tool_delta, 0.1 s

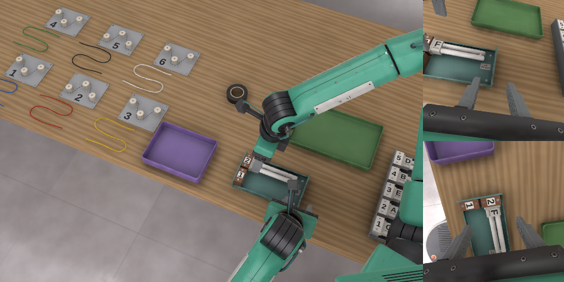R 105 1142 664, -13 99 6, 40 0 92, 77. L 184 1159 529, 29 70 65, 91 0 -40, 46. Camera 1229, -2 85 53, 100 2 0

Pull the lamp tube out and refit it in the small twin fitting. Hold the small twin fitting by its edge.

R504500449500500500501 L518501457500500500531
